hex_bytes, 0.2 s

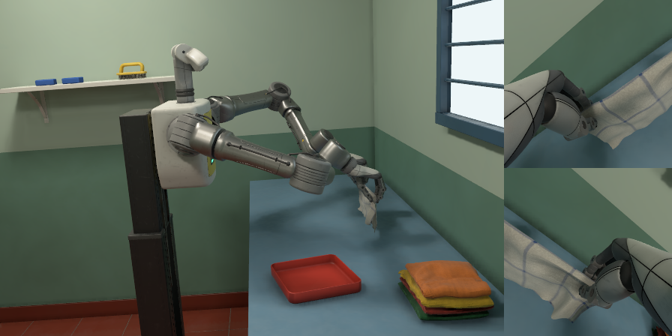R 400 531 1720, 17 99 1, 98 -17 4, 0, tips 18 46 133, 25 61 135, 6 61 134, -11 56 132. L 400 531 1934, 17 99 0, -99 17 3, 0, tips 18 -45 133, 25 -60 135, 6 -61 135, -11 -56 131. Base. Camera 1482, -2 22 98, 100 7 0

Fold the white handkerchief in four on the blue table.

7FD80A7F4800800800FFF8008008008008008008008008008008008008007F57F380E806808FFF800800800800800800800800800800800800800800800
